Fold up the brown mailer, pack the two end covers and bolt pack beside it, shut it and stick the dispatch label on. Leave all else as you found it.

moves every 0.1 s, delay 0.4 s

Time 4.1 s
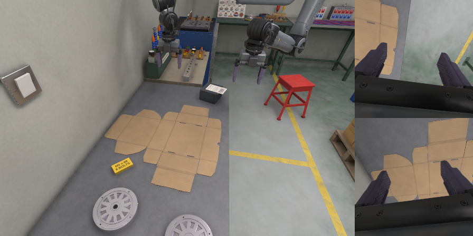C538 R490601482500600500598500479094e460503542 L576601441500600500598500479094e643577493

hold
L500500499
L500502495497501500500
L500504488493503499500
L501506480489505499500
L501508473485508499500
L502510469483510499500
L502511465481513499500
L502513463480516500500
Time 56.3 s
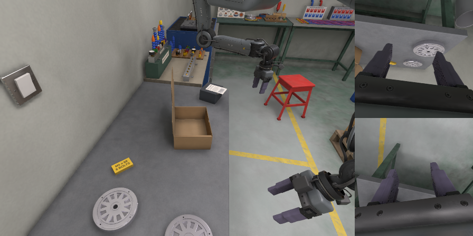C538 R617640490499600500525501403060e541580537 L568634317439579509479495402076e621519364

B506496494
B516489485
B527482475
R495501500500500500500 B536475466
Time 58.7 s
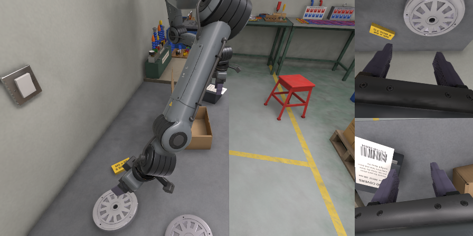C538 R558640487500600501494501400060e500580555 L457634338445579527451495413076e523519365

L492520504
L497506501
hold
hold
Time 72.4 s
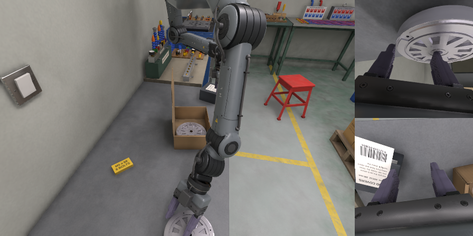C538 R557640487500600501494501400060e500580555 L498654312458579455568495427066e535529371

L501500498499500500500
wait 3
L500493501
L501487503500501499500
L504483510500503499500
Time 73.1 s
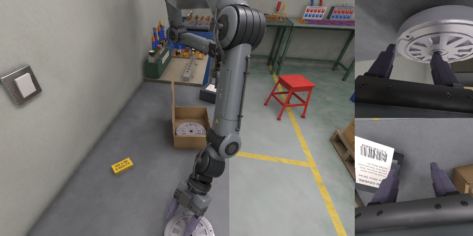C538 R557640487500600501494501400060e500580555 L499654312458578455568495427066e535530371

L508483522500504500500
L512484535500506500500
L514484544500508500500
L515484547500509501500
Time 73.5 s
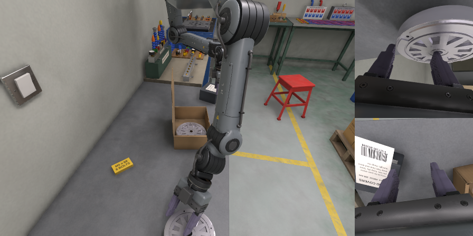C538 R557640487500600501494501400060e500580555 L499651313458579455567495426066e536526369

L515484547500509501500
L515484547500509500500
L515484547500509500500
L516484547500509500500
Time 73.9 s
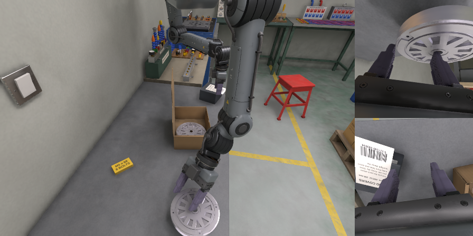C538 R557640487500600501494501400060e500580555 L505643329454579460560494420066e538515366

L516485548500509500500
L514486549500509500500
L512488549500509500500
L509492551500509500500
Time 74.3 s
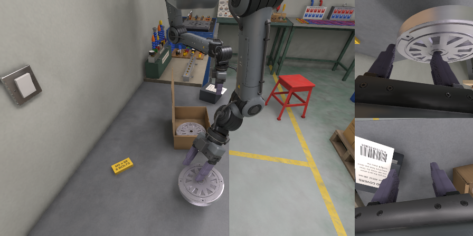C538 R557640487500600501494501400060e500580555 L512636351448579467548495413066e539508366

L505495552500509501500
L502498553500509501500
L499501553500509500500
L498503554500508500500
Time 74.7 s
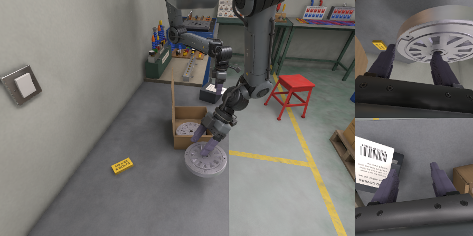C538 R557640487500600501494501400060e500580555 L518630375444579475534494406066e541508366

L497504553500508500500e509526510
L498505553500509500500e509527512
L496504553500509500500e509527514
L498504553500509500500
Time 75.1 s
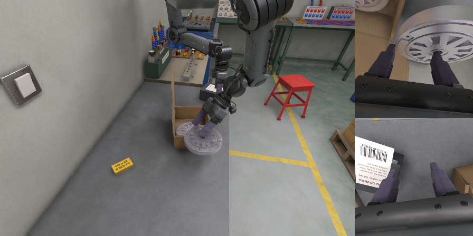C538 R557640487500600501494501400060e500580555 L519630396441579482523494403066e545514368

L497504550500508500500
L498505541500507500500
L496508530500505500500
L493518516
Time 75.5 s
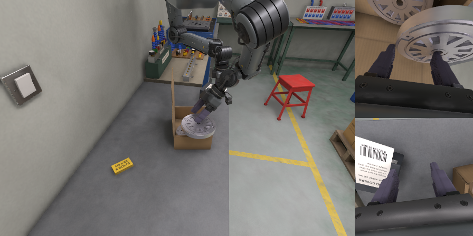C538 R557640487500600501494501400060e500580555 L518631420439579490510494401066e549526374

L491527505500501500500
L494526501
L498521499
L501523499
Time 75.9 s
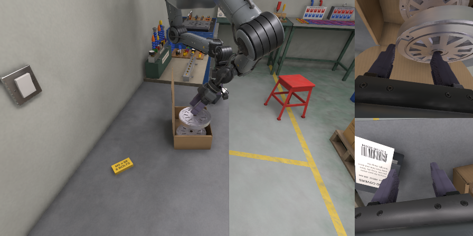C538 R558640487500600501494501400060e500580555 L516637437438579495501494400066e553539382

L501526500
L500521500
L500513500
L500507499
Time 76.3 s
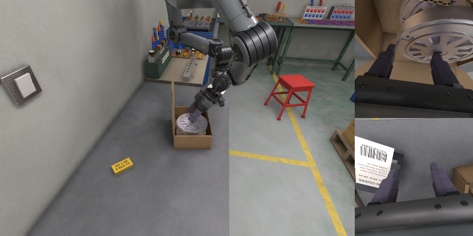C538 R557640487500600501494501400060e500580555 L514646437438578496500495400066e552543385

L500505499500500500510
L500503500500500500508
hold
hold
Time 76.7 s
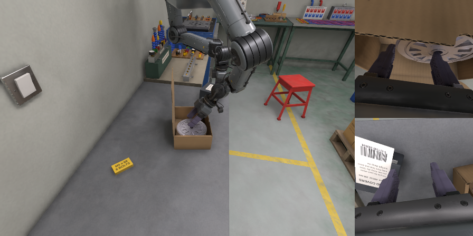C538 R557640487500600501494501400060e500580555 L514655437438579496500495400066e552548389

hold
hold
hold
hold
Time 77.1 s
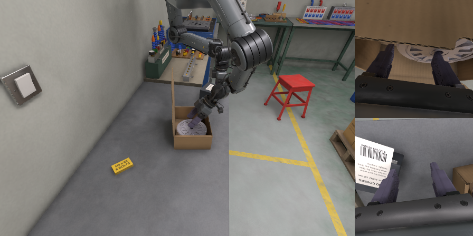C538 R557640487500600501494501400060e500580555 L515655437438579496500495400075e553548389

hold
hold
L500500501
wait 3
L501483501e498492491
L502466501e499484485
L503461498
L504464495500500500492
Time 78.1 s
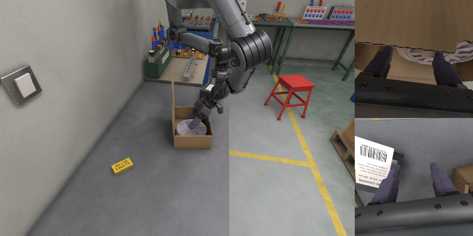C538 R557640487500600501494501400060e500580555 L514656437438579496500495400075e553548389

L505478477501498498500
L505493456501495497500
L505500446501494497500
L506501447502495496500
